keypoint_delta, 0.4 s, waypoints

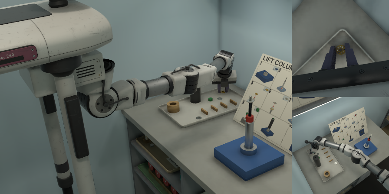R 308 800 1684, 4 89 46, 100 0 -8, 23. Base. Camera 819, -4 43 90, 100 8 0

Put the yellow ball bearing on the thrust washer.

R485401394528500503513500490
